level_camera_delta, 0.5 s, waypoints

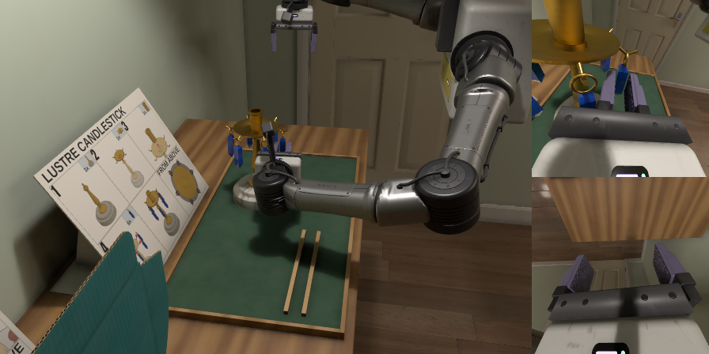R 64 389 1367, -3 100 -3, -100 -3 5, 94. L 23 531 1023, 14 0 99, 99 0 -14, 18. Base. Camera 676, -1 50 86, 100 3 0

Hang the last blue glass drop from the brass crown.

L526493463500500500500 B500500500
